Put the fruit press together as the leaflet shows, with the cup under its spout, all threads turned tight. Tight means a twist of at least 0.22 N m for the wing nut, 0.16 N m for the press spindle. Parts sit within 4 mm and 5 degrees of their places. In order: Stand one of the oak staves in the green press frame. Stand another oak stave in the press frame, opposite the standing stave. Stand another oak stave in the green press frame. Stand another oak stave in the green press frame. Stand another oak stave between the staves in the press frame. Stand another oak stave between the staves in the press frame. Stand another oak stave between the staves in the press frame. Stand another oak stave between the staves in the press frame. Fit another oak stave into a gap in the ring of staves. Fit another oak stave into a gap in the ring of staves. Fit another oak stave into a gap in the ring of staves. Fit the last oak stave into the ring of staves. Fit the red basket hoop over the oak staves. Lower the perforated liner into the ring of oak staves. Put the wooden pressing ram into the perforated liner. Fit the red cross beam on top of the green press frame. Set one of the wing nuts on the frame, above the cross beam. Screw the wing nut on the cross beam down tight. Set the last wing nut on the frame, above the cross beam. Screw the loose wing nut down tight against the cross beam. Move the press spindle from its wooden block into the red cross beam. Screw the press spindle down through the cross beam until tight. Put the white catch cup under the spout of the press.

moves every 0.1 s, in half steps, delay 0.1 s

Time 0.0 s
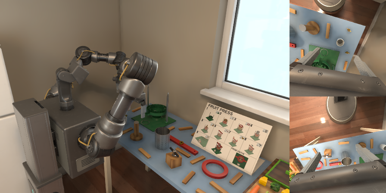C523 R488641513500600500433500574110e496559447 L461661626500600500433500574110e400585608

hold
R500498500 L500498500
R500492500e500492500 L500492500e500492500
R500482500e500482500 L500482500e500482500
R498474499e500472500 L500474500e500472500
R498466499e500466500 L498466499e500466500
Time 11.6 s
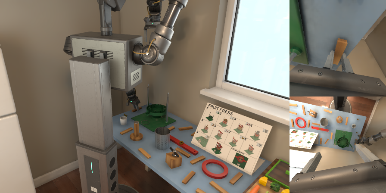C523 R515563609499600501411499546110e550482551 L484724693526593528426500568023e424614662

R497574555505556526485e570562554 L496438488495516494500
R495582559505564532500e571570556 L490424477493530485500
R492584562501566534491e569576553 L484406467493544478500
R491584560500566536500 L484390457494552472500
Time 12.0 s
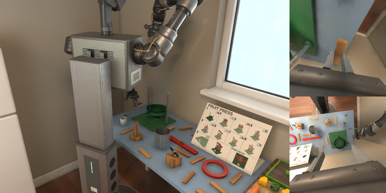C523 R514579621481598509440481578079e567497565 L482708690535591521437507577023e410598674

R491584560495564536491 L489380450493558468500
R492584562492562539500 L501376446497558464500e406436525
R495584562491562540491 L514376443499558460500e424444516
R496584564488562543500 L526376439502556458500e439454509
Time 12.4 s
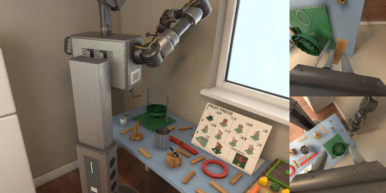C523 R512596633462591517484476596061e578516574 L481684681558581501473518594023e391585680

R497582561485560542492 L532376440503554455500e451464505
R496576556482554542500 L538376438506552452500e461474502
R495568552484546538500 L541378438508548451500e476482501
R495550539486534531500 L545380440509544450500e486486501
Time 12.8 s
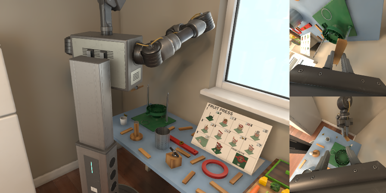C523 R511612645446580525528489595051e585536580 L487660669576561479514517598023e383579681

R495536526489526521496 L544386443509540450500e496492501
R489528519494514512500 L536408455508530458500
R484530515 L524432466507520469500
R487520510 L512466483502510483500
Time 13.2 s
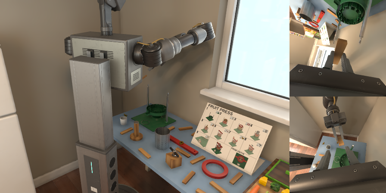C523 R510620650439574528543500590047e586545583 L495639658584538462540503592023e383578681

R494508505
L500498500
hold
hold
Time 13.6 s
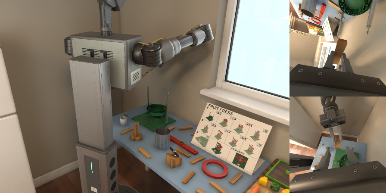C523 R508622651440574529543500590047e586545584 L496636657585534459543500590023e383578681

hold
R485514507
R471528515500502500500
R465536517
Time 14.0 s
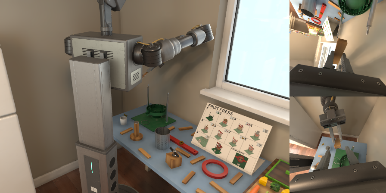C523 R508622651440574529543500590047e585546585 L496636657585534460543500590023e383578681

R471532515
R483522508
hold
hold
